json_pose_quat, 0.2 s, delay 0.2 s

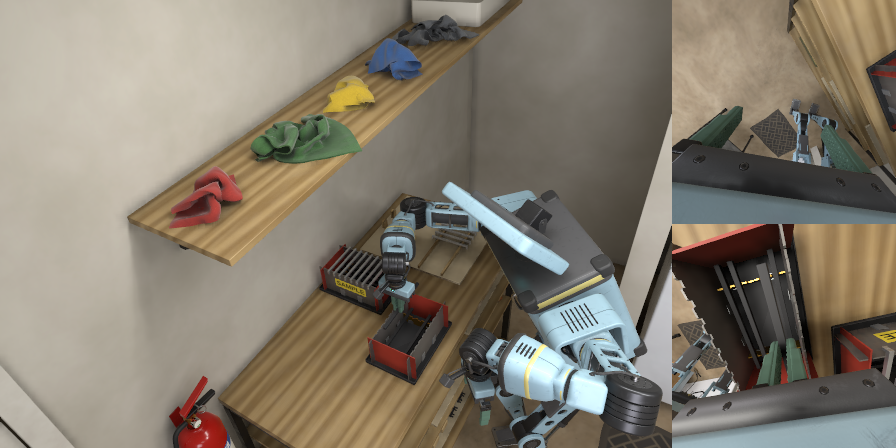R 477 -133 969, -1 0 -100, 75 -66 0, 9. L 365 318 1084, 0 0 -100, 0 -100 0, 110. Base. Camera 643 1025 2275, 0 -79 -62, -98 11 -14
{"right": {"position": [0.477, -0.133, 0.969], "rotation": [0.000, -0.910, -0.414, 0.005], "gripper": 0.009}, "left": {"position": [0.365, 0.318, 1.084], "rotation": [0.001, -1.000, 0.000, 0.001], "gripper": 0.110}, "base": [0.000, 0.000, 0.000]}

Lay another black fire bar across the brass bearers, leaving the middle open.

{"right": {"position": [0.489, -0.096, 0.960], "rotation": [0.000, -0.910, -0.414, 0.002], "gripper": 0.000}, "left": {"rotation": [0.000, -1.000, 0.000, 0.000]}}
